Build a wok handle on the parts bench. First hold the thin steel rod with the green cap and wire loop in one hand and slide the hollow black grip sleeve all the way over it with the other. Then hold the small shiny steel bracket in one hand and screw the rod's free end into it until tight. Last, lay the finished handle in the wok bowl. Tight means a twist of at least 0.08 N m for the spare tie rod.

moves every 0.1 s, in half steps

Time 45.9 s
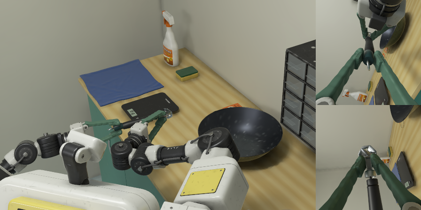C533 R486771646552500585505600498012e530744558 L448773635595495530509599486022e313802573

L502500499587496527500
L500500500587496527500
L500500500587496527500
L500500500587496527500
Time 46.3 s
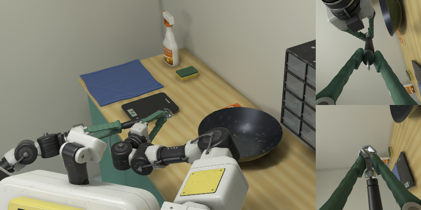C533 R487771646552499585505600498012e530744558 L448773635595495530486581557022e311799574

L500500500588496526500
L500500500588496526500
L500500500587496527500
L499500498587496527500
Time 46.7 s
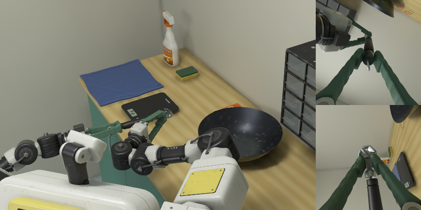C533 R487771646552499585505600498012e529744558 L448773635595495530472523593022e309795576

L499500498588496528500
L502500499588496528500
L500500500587496527500
L500500500587496527500
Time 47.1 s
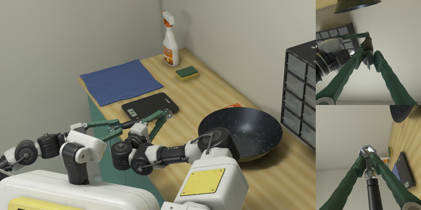C533 R487771646552499585505600497012e529744558 L448773635595495530471462588022e307792577

L500500500587496527500
L500500500567498522500
L500500500532500511500
hold
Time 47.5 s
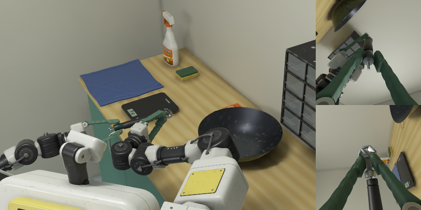C533 R487771646552500585505600497012e529744558 L448773635595495530478422559022e307790578

hold
L500500500500500500518
hold
hold
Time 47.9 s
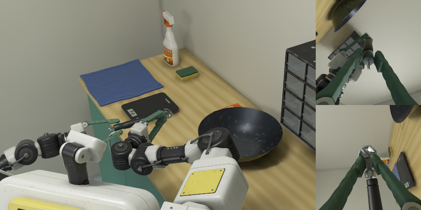C533 R487771646552499585505600498012e529744558 L448773635595495530478422559032e307790578

hold
hold
hold
L500500500493500497500
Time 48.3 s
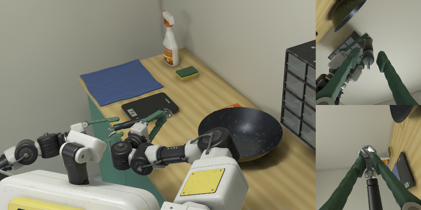C533 R487771646552499585505600498012e529744558 L448773635595495530478423559040e307790578

L500500500462502488500
L500500500428504478500
L500500500414504475500e503508498
L499500498413504473500
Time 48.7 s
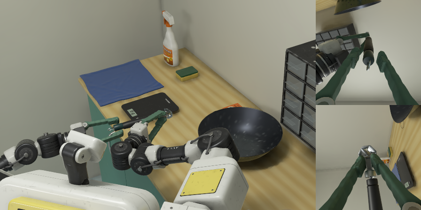C533 R487771646552500585505600497012e529744558 L448773635595496530471468590040e307792577

L499498498413504473500
L502500499413504473500
L501500502413504473500
L500502500413504473500
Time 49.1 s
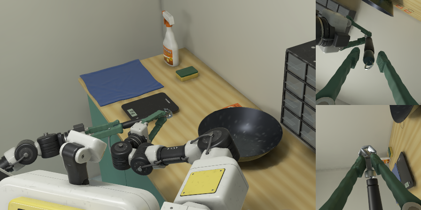C533 R487771646552499585505600498012e529744558 L448773635595495530473529592040e309795576

L500500500413504473500
L500498500413504473500
L500500500412504474500
L500500500412504474500
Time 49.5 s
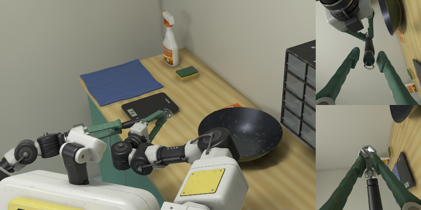C533 R487771646552499585505600498012e529744558 L448773635595496530488584553040e311799574

L500500500413504473500e507512496
L500500500413504473500
L500500500413504473500
L500500500413504473500
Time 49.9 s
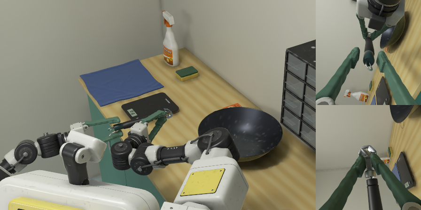C533 R487771646552499585505600498012e529744558 L448773635595496530511597480040e313802573

L500500500413504473500
L500500500412504472500
L502500499413504473500
L502500499412506474500
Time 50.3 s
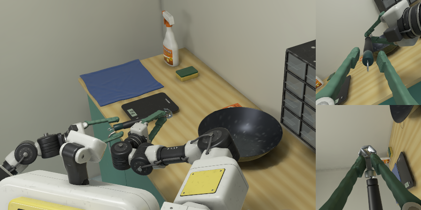C533 R487771646552499585505600498012e529744558 L448773635595495530527559424040e316806572

L500500500412506474500
L500500500413504473500
L500500500413504473500
L500498500413504473500
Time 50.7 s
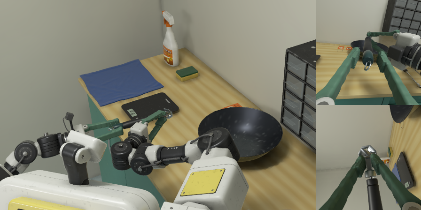C533 R487771646552499585505600497012e529744558 L448773635595495530530501405040e320810570

L500500500413504473500
L500500500413504473500
L500500500413504473500
L500500500413506473500
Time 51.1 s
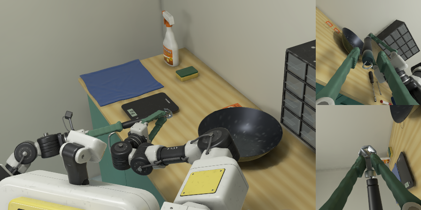C533 R487771646552499585505600498012e529744558 L448773635595495530518430431040e324814569

L500500500413506473500
L500500500412504474500
L500500500412504474500e514510496
L500500500419504475500
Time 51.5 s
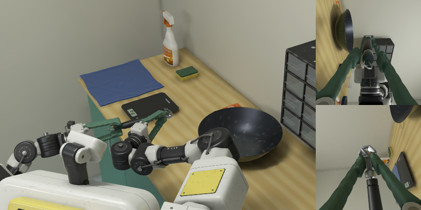C533 R487771646552499585505600498012e529744558 L448773635595496530498400490040e328817568

L500500500450502484500
hold
hold
hold
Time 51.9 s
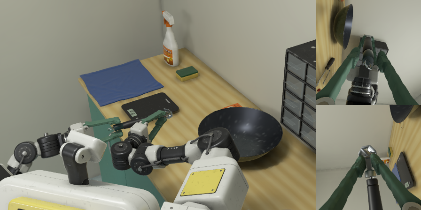C533 R487771646552499585505600498012e529744558 L448773635595495530494400505040e330818567

L500500500500500500460
hold
hold
hold
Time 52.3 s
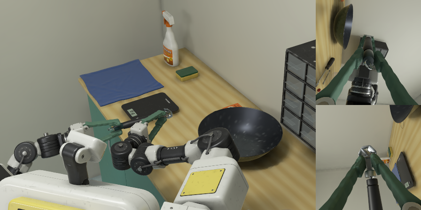C533 R487771646552500585505600498012e529744558 L448773635595495530493400505022e330818567

hold
hold
L500500500503500501500
L500500500530498510500
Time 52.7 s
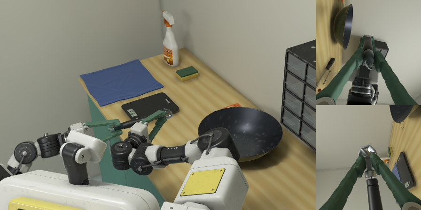C533 R487771646552500585505600498012e529744558 L448773635595495530495400501022e330818567

L500498500566496520500
L500500500584496526500
L500500500587496527500
L500500500587496527500
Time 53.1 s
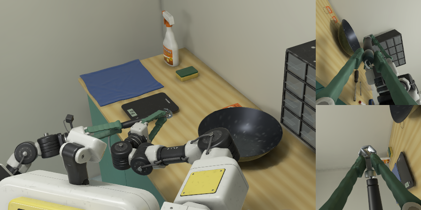C533 R487771646552500585505600497012e530744558 L448773635595495530514420442022e326815568

L500498500588496528500
L500498500588496528500
L500500500587496527500
R500500500502500499500 L501500497587496527500
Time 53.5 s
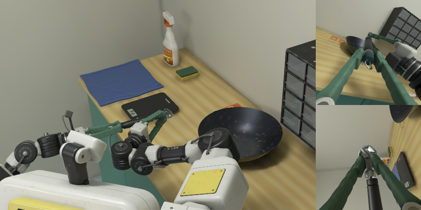C533 R487771646552500585505600498012e530744558 L448773635595495530528478407022e322812570

L501500497587496527500
L500500500587496527500
L500500500587496527500
L500500500588496528500
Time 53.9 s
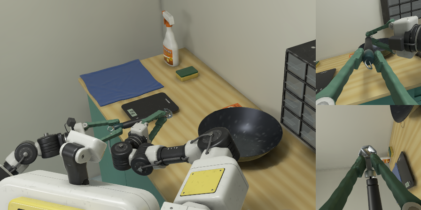C533 R487771646552499585505600498012e529744558 L448773635595495530529547416022e318808571

L502500499588496528500
L502498499587496527500
L501500497587496527500
L500500500587496527500
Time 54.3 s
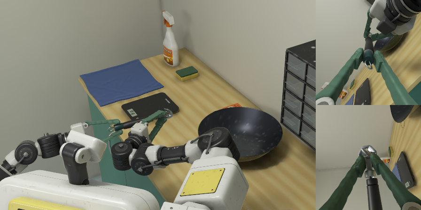C533 R487771646552499585505600498012e530744558 L448773635595495530515593466022e315805572

L500500500587496527500
L500500500588496528500
L500500500588496528500
L502500499587496527500
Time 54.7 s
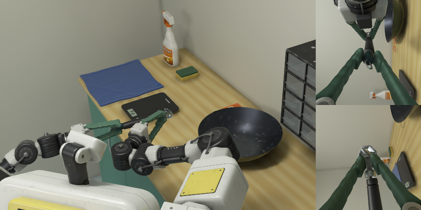C533 R487771646552499585505600498012e529744558 L448773635595495530497597524022e312801574

L502500499587496527500
L500500500587496527500e486478508
L500500500587496527500
L500500500588496526500
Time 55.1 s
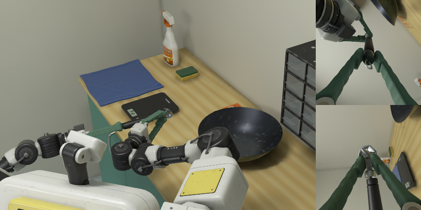C533 R487771646552499585505600498012e529744558 L448773635595495530476551583022e310797576

L500500500589496527500
L500500500588496528500
L500500500587496527500
L500500500587496527500
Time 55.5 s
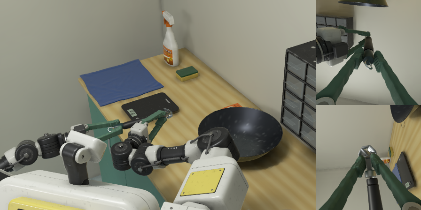C533 R487771646552499585505600498012e529744558 L448773635595495530470482594022e308793577

L500500500587496527500
L500500500587496527500
L502500499585496528500
L500500500556498519500
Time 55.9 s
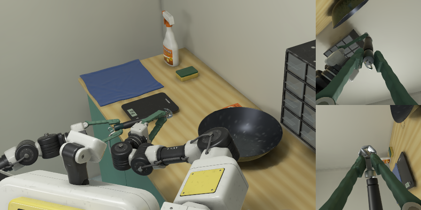C533 R487771646552499585505600498012e529744558 L448773635595495530477425562022e307790578

L500500500521500508500
hold
hold
L500500500500500500518
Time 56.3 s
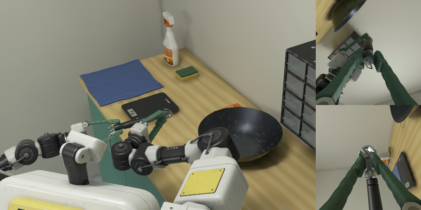C533 R487771646552499585505600498012e529744558 L448773635595495530478422559022e307790578

hold
hold
hold
L500500500497500499500
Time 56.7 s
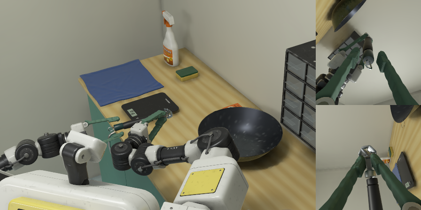C533 R487771646552499585505600498012e529744558 L448773635595495530478422559040e307790578

L500500500469502491500
L502500499434504480500
L500500500416504474500
L500500500413504473500
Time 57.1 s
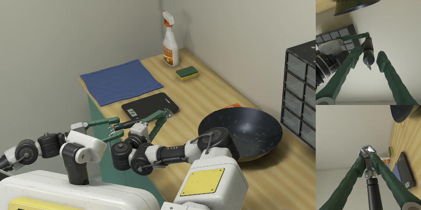C533 R487771646552499585505600498012e529744558 L448773635595495530471465589040e308792577

L500500500413504473500e505510497
L500500500413504473500
L500498500413504473500
L500500500413504473500
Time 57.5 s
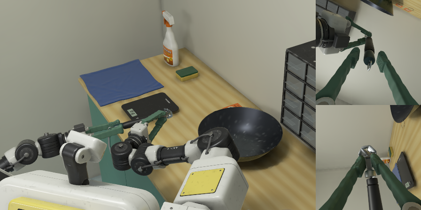C533 R487771646552499585505600498012e529744558 L448773635595495530474534590040e309795576

L500500500413504473500
L500500500412504474500
L500500500412504474500
L500500500413504473500
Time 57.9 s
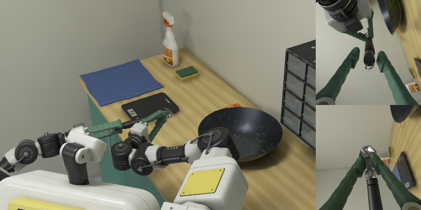C533 R487771646552499585505600498012e529744558 L448773635595496530489587548040e311799575

L500500500413504473500
L500500500413504473500
L500500500413504473500
L500500500413504473500
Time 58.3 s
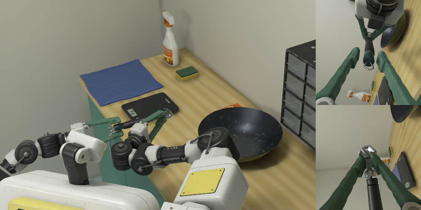C533 R487771646552499585505600498012e529744558 L448773635595495530510598483040e314803573

L502500499413504473500
L500500500413504473500
L500498500412506474500e510510496
L500500500412506474500
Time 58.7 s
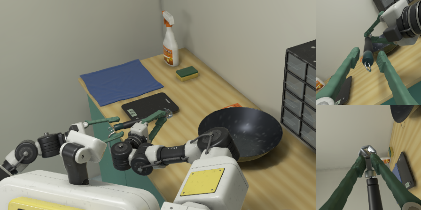C533 R487771646552499585505600498012e529744558 L448773635595496529524569432040e317806572

L500500500413504473500
L502502499413504473500
L500498500413504473500
L500498500413504473500
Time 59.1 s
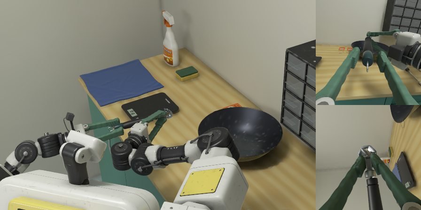C533 R487771646552499585505600498012e529744558 L448773635595495530529496404040e320810571

L500500500412504474500
L500500500412504474500
L500500500413504473500
L500500500413504473500
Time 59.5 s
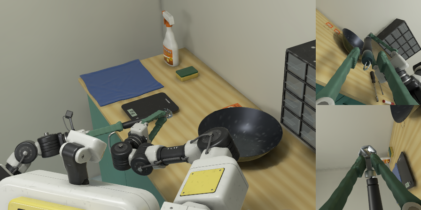C533 R487771646552499585505600498012e529744558 L448773635595496530519432429040e324814569

L500500500413504473500
L500500500413504473500
L500500500412504472500
L500500500415504472500e514510496
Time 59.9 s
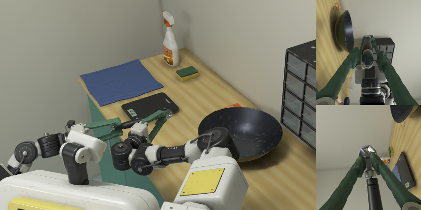C533 R487771646552499585505600498012e529744558 L448773635595495530499401488040e329817568

L500500500443504483500
L500500500478502495500
hold
hold
L498502501502500499500
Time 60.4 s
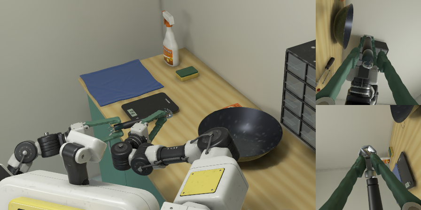C533 R487771646552499585505600498012e529744558 L448773635595496530494400505040e330818568

L497502502502502499460
L498500501502502499500
hold
hold
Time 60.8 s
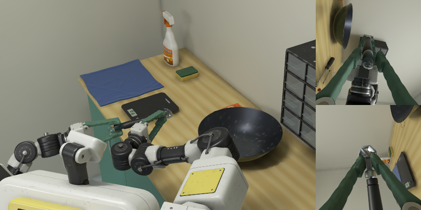C533 R487771646552499585505600498012e529744558 L448773635596495529493400504026e330818568

hold
hold
L500500500505498501500
L500500500537498510500
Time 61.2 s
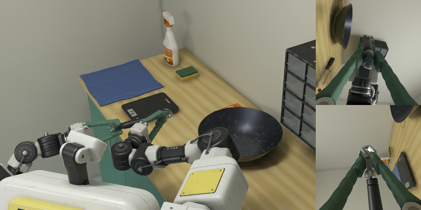C533 R487771646552499585505600498012e529744558 L448773635596495529493400503022e330818567

L500500500571496520500
L500500500586494525500
L500500500587494527500
L500500500587494527500
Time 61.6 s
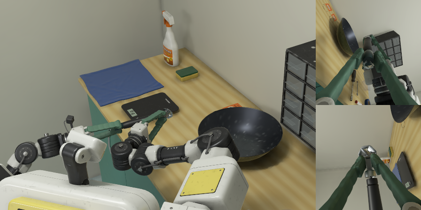C533 R487771646552499585505600498012e529744558 L448774635595494529509412453022e326815568

L500500500587496527500
L500500500587494527500
L500498500588494526500
L500500500589494527500
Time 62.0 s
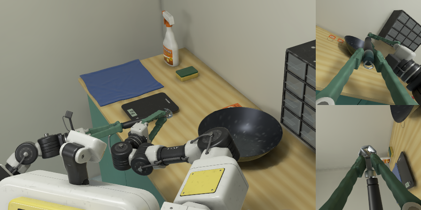C533 R487771646552499585505600498012e529744558 L448774635595494529526473407022e322812570

L500500500587494527500
L500500500587494527500
L500500500587494527500
L500500500587494527500
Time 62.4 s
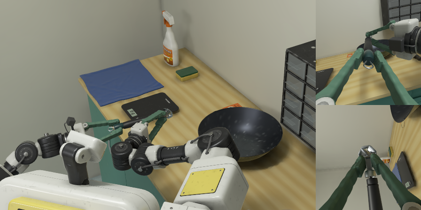C533 R487771646552499585505600498012e529744558 L448774635596494529529542414022e318808571

L500500500587494527500
L500500500588494526500
L500500500588494526500
L500498500587494527500
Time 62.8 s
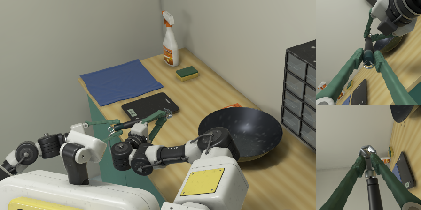C533 R487771646552499585505600498012e529744558 L448774635596494529517591462022e315804573

L500498500587494527500
L500500500588496526500
L502500499588496526500
L500500500588494526500
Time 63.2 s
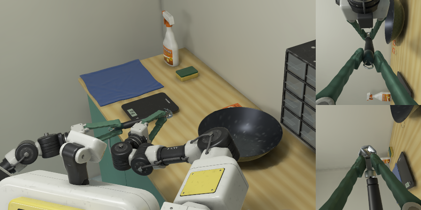C533 R487771646552499585505600498012e529744558 L448774635596495529497596528022e312800574

L500500500587494524500
L502500499586496525500
L502498499587496527500
L502500499588496526500
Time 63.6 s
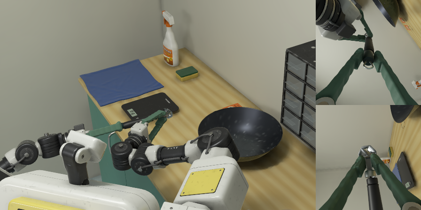C533 R487771646552499585505600498012e529744558 L448773635596494529480562576022e310797576

L500500500588496526500
L500500500587496527500
L500500500587494527500
L502500499588494526500
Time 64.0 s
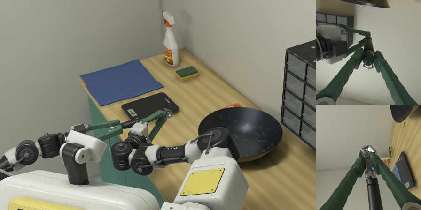C533 R487771646552499585505600498012e529744558 L448773635595494529470488595022e308794577

L502500499588496526500e491480508
L500500500587496527500
L500500500581496525500
L500500500550498516500
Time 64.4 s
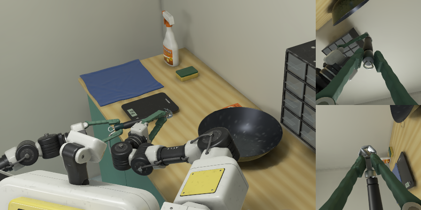C533 R487771646552499585505600498012e529744558 L448773635596494529476427564022e307790578

hold
L500500500503500501500
hold
hold
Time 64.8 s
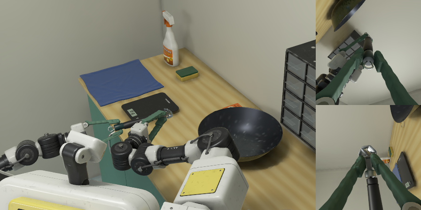C533 R487771646552499585505600498012e529744558 L448773635596494529478422558022e307789578

L500500500500500500518
hold
hold
hold
hold
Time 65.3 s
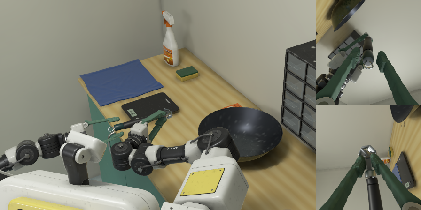C533 R487771646552499585505600498012e529744558 L448774635596494529478422558040e307789578

hold
L502500499492500498500
L500500500460502489500
L500500500429504480500
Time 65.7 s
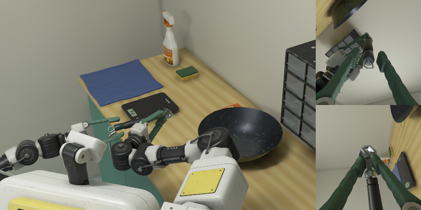C533 R487771646552499585505600498012e529744558 L448774635596494529476427564040e307790578

L500500500416506474500
L500500500413506473500
L500500500413504473500
L500500500412504474500
